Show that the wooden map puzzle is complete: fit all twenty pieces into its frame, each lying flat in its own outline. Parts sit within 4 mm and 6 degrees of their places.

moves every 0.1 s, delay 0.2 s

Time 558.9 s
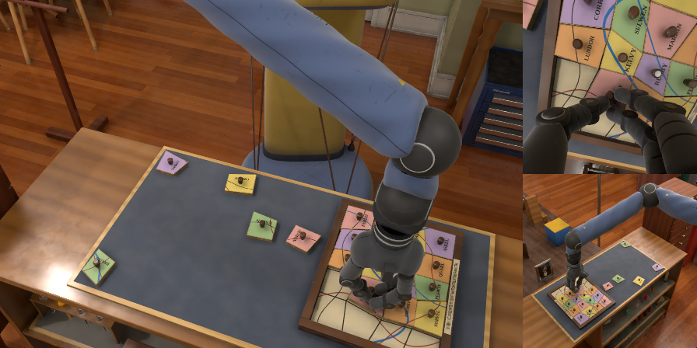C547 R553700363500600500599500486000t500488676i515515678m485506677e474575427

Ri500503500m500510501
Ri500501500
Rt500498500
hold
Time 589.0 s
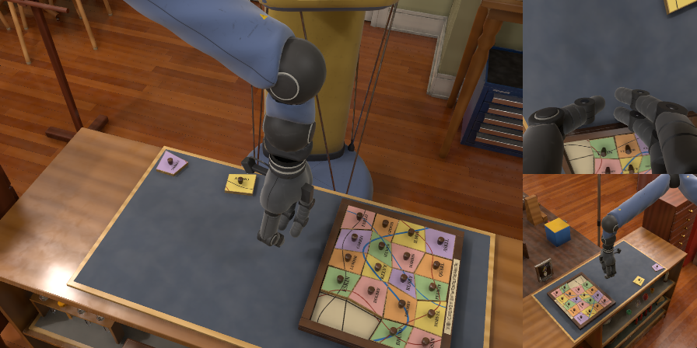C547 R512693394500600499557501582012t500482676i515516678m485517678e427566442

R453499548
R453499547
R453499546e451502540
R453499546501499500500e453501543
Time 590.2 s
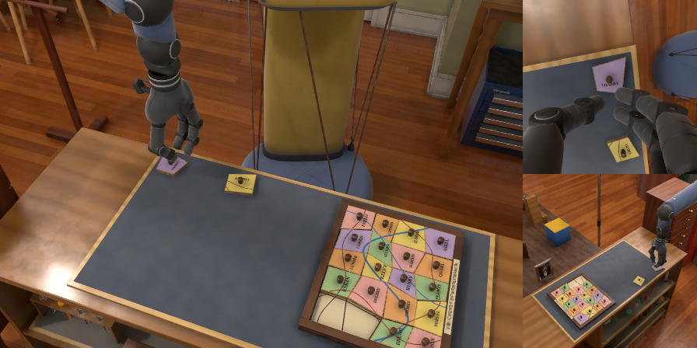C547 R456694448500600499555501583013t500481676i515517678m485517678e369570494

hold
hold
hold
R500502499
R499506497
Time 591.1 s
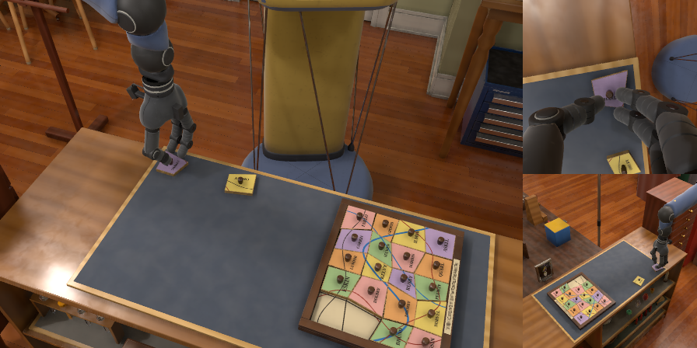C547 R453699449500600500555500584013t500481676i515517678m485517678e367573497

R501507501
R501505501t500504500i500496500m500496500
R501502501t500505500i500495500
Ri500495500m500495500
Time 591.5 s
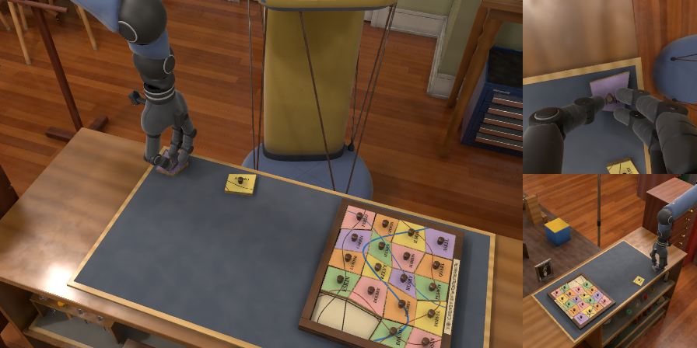C547 R453702449499600500555500584013t500481676i515517678m485517678e367575496

Rt500505500i500495500m500495500
Rt500499500i500500499m500495500
Rt500499500m500495500
Rt500503499i500497499m500499500
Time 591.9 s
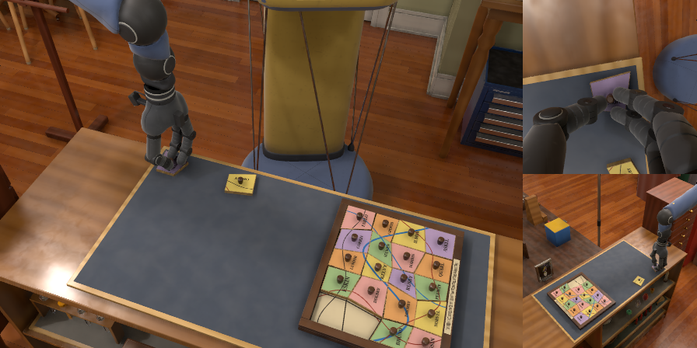C547 R453703449499600500555500584004t500485677i515513679m485511678e367575496

Rt500507498i500493499m500498499
Rt500510496i500491497m500496497
Rt500510496i500490497
R501499501t500510496m500496498
R501498501
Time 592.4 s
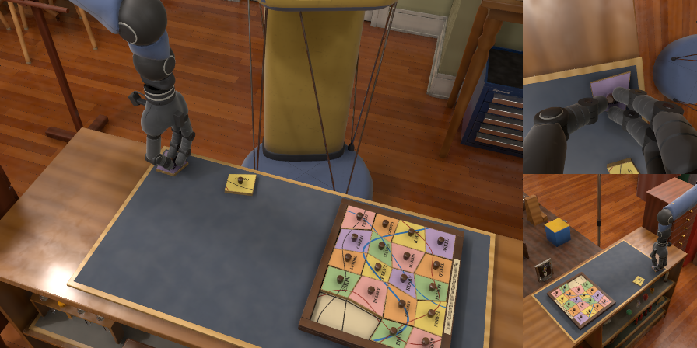C547 R453703449499600500555500584001t500486676i515513678m485507677e367575496

R501497502m500499500
R501493502
R501487501
R504477498e499490503
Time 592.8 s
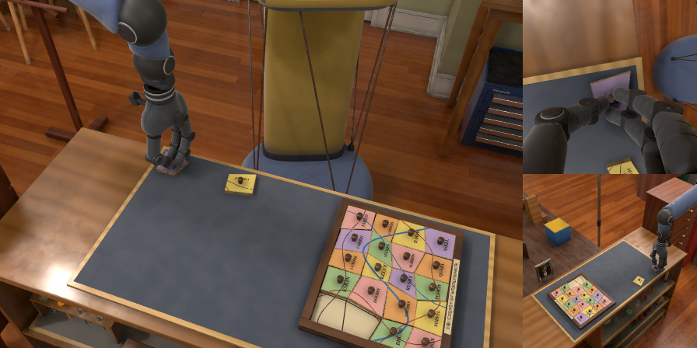C547 R453703449500600500555500584000t500488676i515513679m485504675e367575496

R509471493t500507497i500489496e503485497
R523475479500501500500e515485478
R536484465e527487460
R545493455e539490447
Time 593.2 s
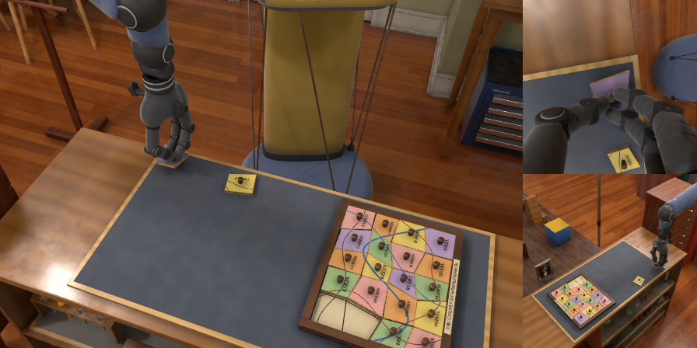C547 R454695448500600500555500584000t500488676i515514679m485504675e367571497

R548497452500501500500e542493448
R549498452e544496451
R548498454e546498454
R548499454499501500500e547499457
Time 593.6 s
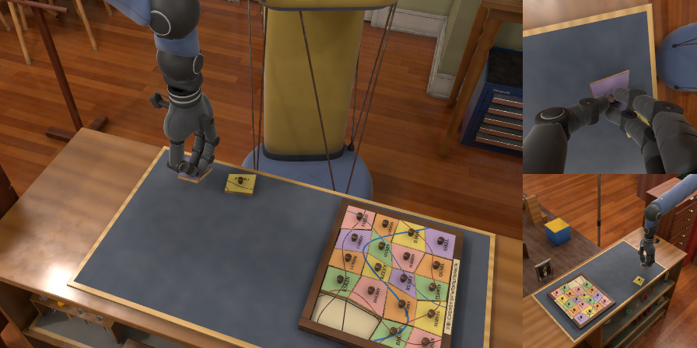C547 R471691430500600500556500583000t500488676i515514679m485504675e383566476

R548499452e548501460
R548499452e549503463
R548498452499501500500e551503465
R549498453e551504468
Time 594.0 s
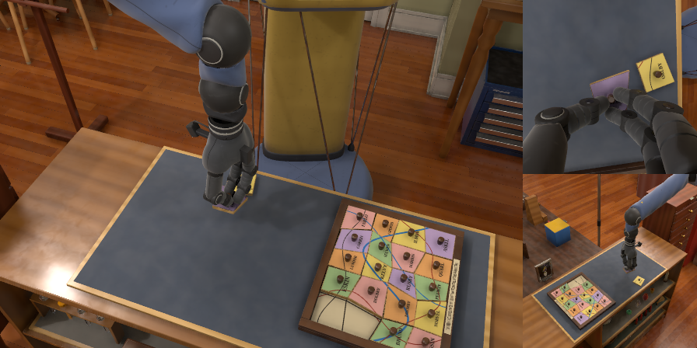C547 R490691410499600501557500582000t500488676i515514679m485504675e404564457

R549498452e554505470
R548499452499501500500e554506473
R548499452i500488495e557507475
R548498452e560508477
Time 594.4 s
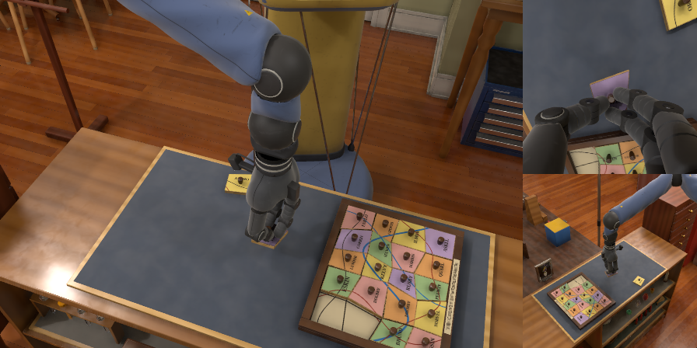C547 R510691389499600501558500582000t500488676i515514679m485504675e426565442

R548498453498501500500e561509480
R546499454e562510483
R543501457498501500500e563511486
R535503465
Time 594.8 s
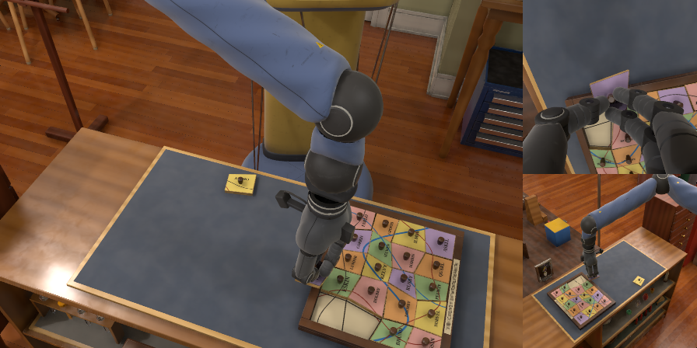C547 R530691369500600501559499581000t500488676i515513679m485504675e452567432

R526507474499501500500
R513510486
R504511496
R499506500
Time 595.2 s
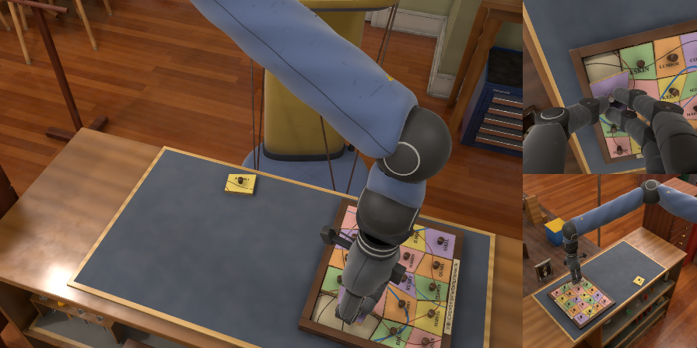C547 R545693353500600501560499580000t500488676i515513679m485504675e475572428

hold
hold
R501499501499500500500
hold
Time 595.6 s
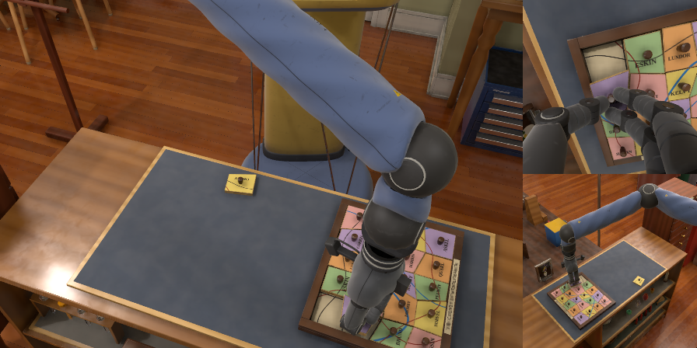C547 R547696352500600501560500580000t500488676i515513679m485504675e477574427

hold
hold
hold
R501500502
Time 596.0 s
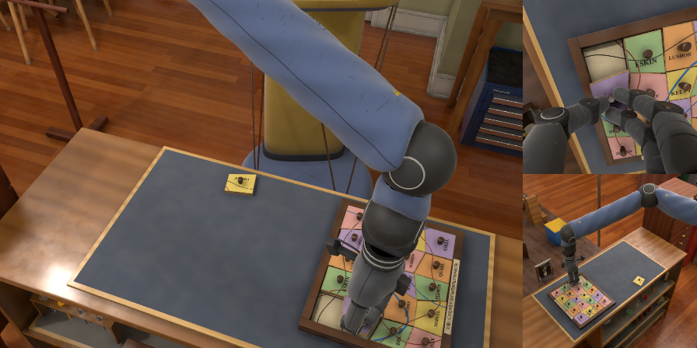C547 R547696352500600500560500580000t500488676i515513679m485504675e477574427

R501501502500499500500
R501504502
R501505501
R503505500500501500500
R505502499
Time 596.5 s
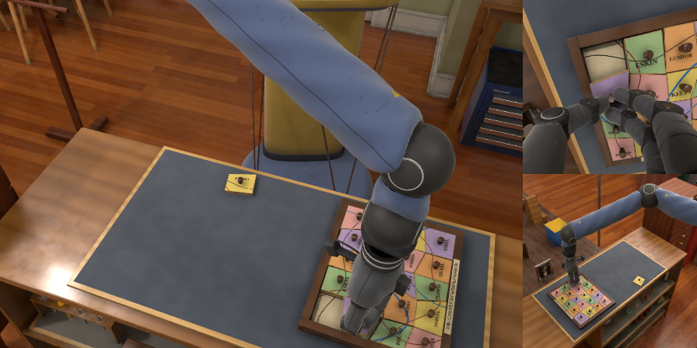C547 R547697352500600500559500580000t500488676i515513679m485504675e476575427

R505501499
R503501500
hold
hold
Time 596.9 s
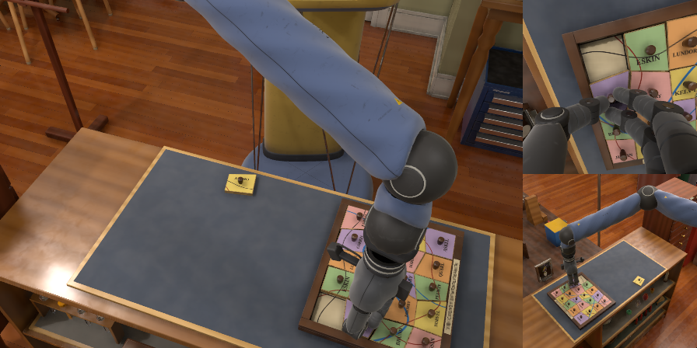C547 R548699351500600500560500580000t500488676i515513679m485504675e478576427

Rt500505498i500491497
Rt500502499i500497499
Rt500499500i500501500m500501500
Rt500498500i500502500m500503500
Rt500497500i500504500m500504500
Rt500496500i500505500m500505500
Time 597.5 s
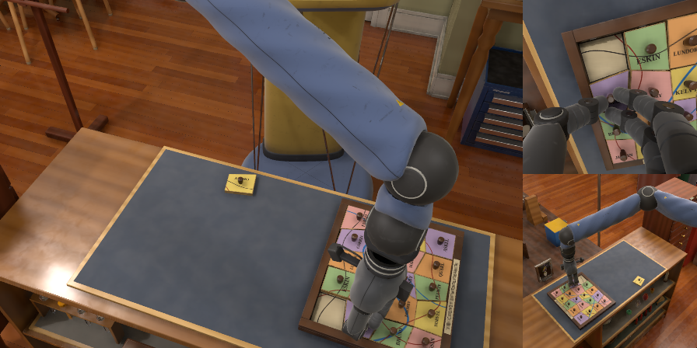C547 R548700351500600500560500580000t500486676i515514678m485504675e479577427

Rt500493500i500507500m500510502
Rt500492500i500507500m500510502
Rt500492501m500509502
Rt500494501i500504500
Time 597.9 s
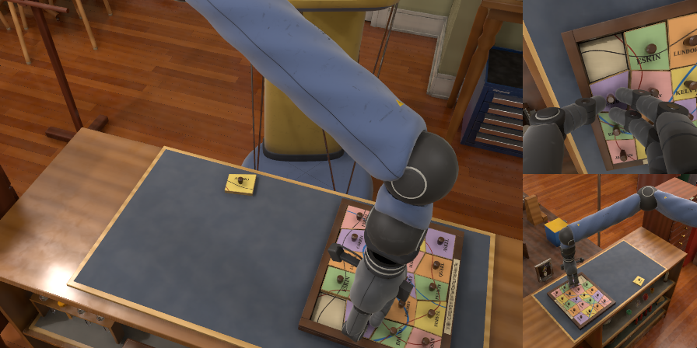C547 R548700351500600500560500580010t500482676i515518678m485511676e479577427

R500498501t500498501i500501500m500503501
R500494501t500501500i500498500m500499500
R500489502t500506498i500495499m500497499
R496483509t500510497i500492498m500494498
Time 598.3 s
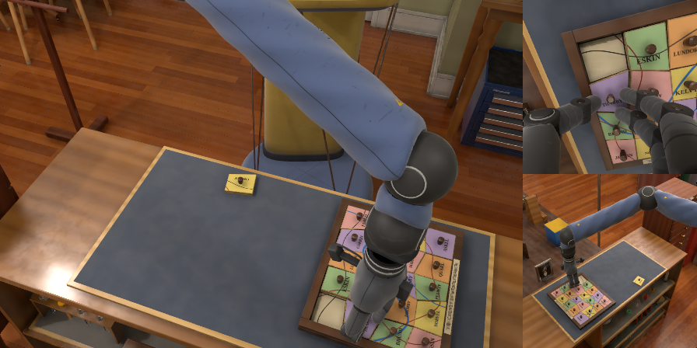C547 R548700351500600500560500580021t500476677i515522678m485518678e478577427

R490481518t500506498i500495499m500495499
R479485533500501500500t500497502i500502501m500502501
R471492546t500498501i500501501m500501501e449489509
R464497555t500498502i500501501m500504501
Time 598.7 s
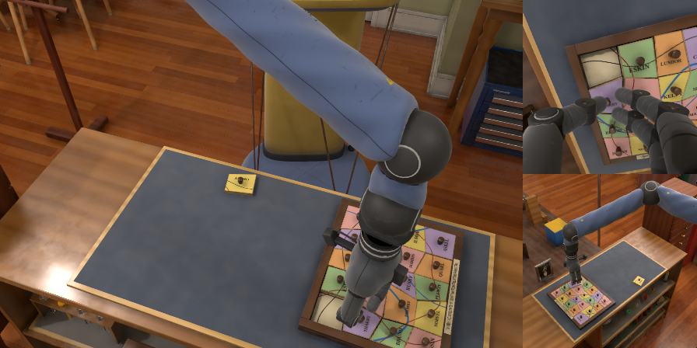C547 R545693356500600499560501580007t500484674i515516676m485513676e473573428

R463499559t500501500i500499500m500499500
R462499560501501500500t500504499i500496499m500497499
R462499560t500499501i500501501m500501501e446500519
R461499560t500499501i500500501e449498521
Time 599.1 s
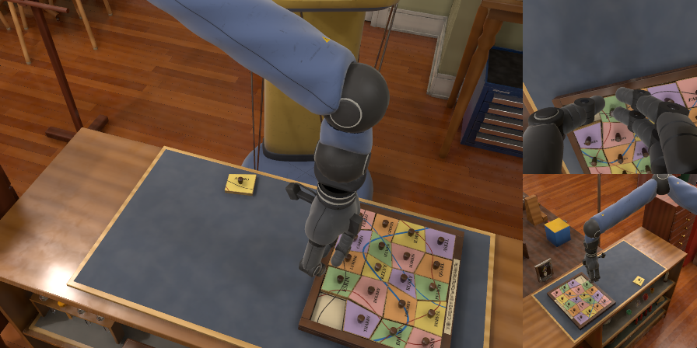C547 R530692379500600498561501579012t500482676i515517678m485515677e448568433

R461499561502501500500m500503501e448499524
R461499561e449501526
R462499560e452502527
R464500558e454503528
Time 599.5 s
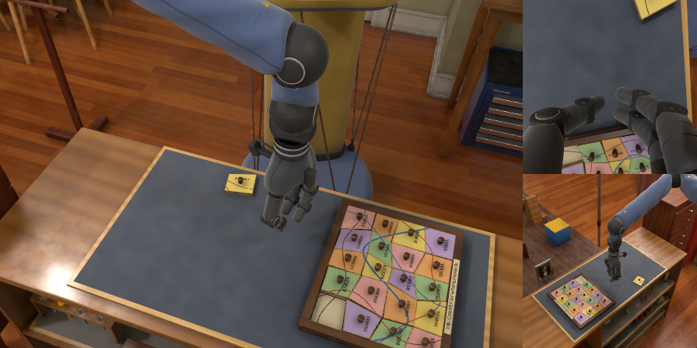C547 R514692404500600498562501578013t500482677i515517678m485516678e425567443

R466501553e460504527
R472503544502501501500
R479505535
R487507523
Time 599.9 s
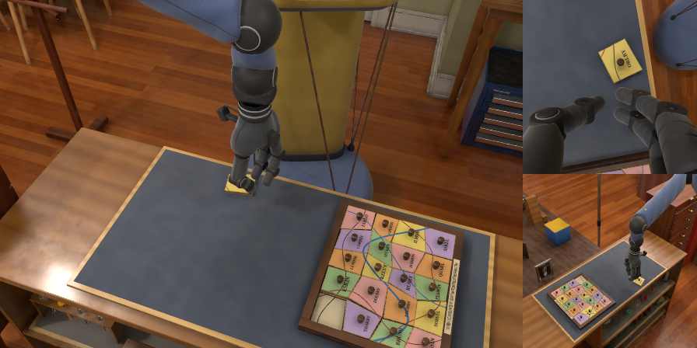C547 R499693426500600499562501578013t500482677i515517678m485517678e406567455

R493507513
R498504505
R500501502
hold
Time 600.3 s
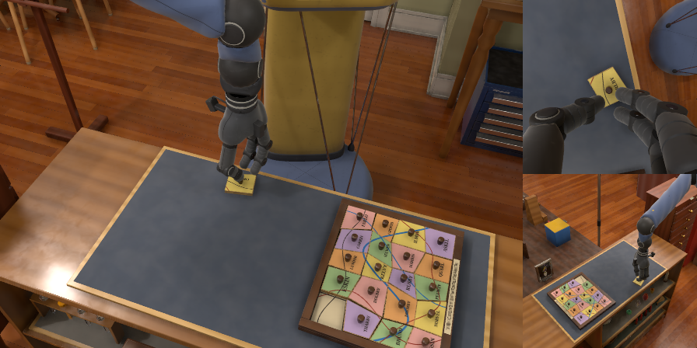C547 R494696435500600500563500578013t500482677i515517678m485517678e399569460

hold
R500504500
R499509499499500500500
R500513499
R501513499
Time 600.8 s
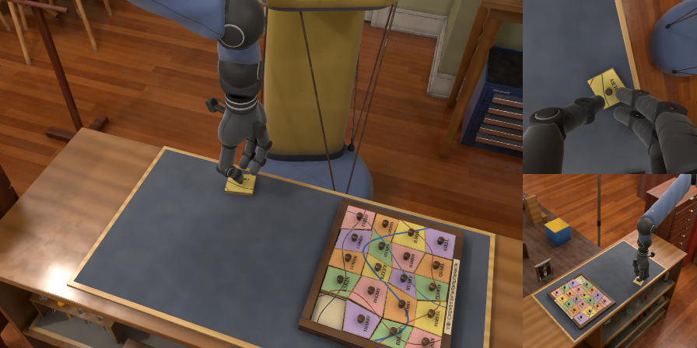C547 R494696434500600500563500578013t500482677i515517678m485517678e399570460

R501511501e498505500
R501506501t500504500i500495500m500496500
Rt500505500i500494500m500495500
R501500501t500505500m500495500
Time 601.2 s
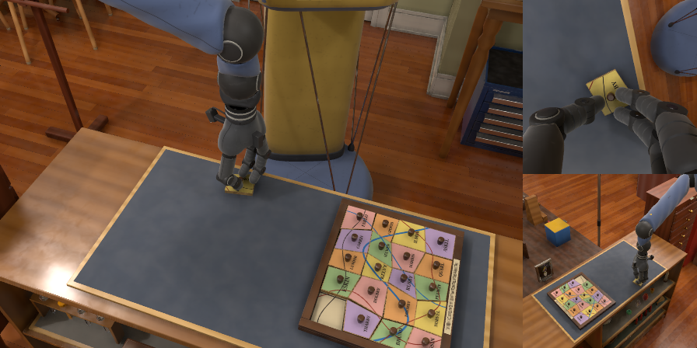C547 R493702434500600500563500578013t500482677i515517678m485517678e399573459

Rt500505500i500500499m500495500
Rt500500499m500495500
Rm500495500
Rt500503499i500494499m500499499
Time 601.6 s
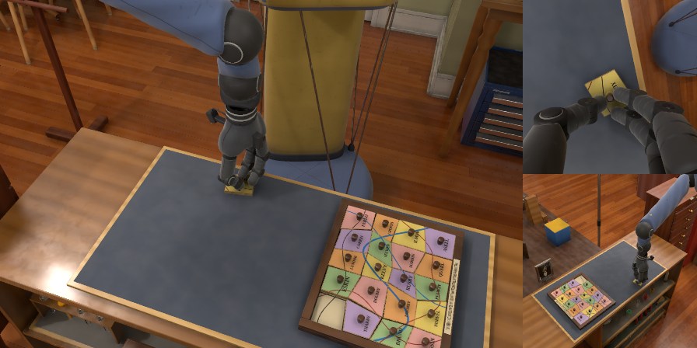C547 R493703434500600500563501578005t500486677i515514679m485512678e399573459

Rt500508498i500492498m500498498
Rt500511496i500490497m500497497
Rm500496498
R501499501
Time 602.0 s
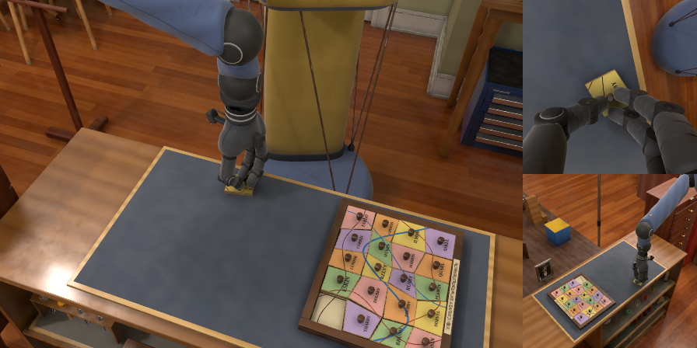C547 R493703434500600500563501578001t500487676i515514678m485508677e399573459

Rt500508497
R501497502
R501493502t500505498i500493498m500502501
R501487500500501500500t500502499i500494498m500504501
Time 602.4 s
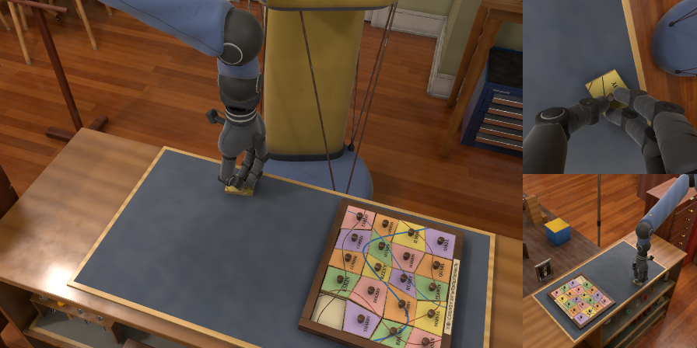C547 R493703434500600500563500578000t500488676i515514678m485504675e399573459

R502477497500506500500
R506471492500513500500
R515475475500521500500m500501501
R523485457500528500500t500504499m500499501e527493481
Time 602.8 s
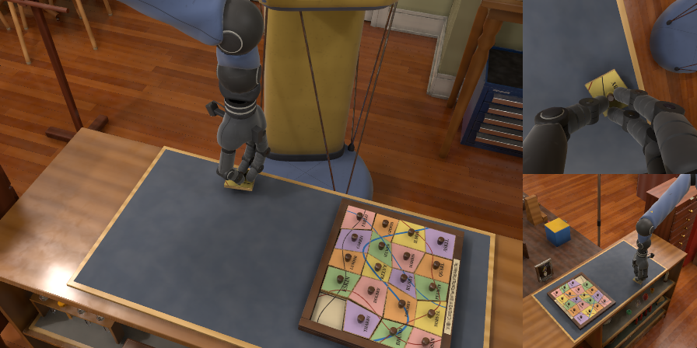C547 R494696433500600500568500574001t500487676i515514678m485508676e399571460

R529493447500532500500t500505498i500493497m500498500
R530497445500533500500t500506498i500492497e536501475
R529499447500532500500t500507497i500491497m500498499e541493475
R529498446499532500500t500508497m500497499e543492476
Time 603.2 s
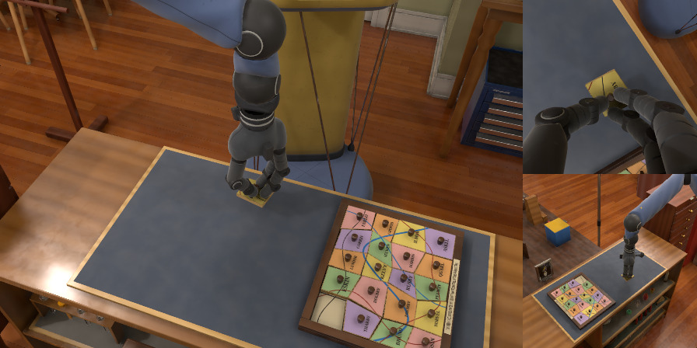C547 R503691415500600500591500541001t500487676i515514678m485507677e408567453

R529498446499532501500i500490497e542502477
R529499446499532500500t500508497i500489496m500498499e540510479
R528499447499532500500e542511480
R528499446499532500500m500499499e547503481
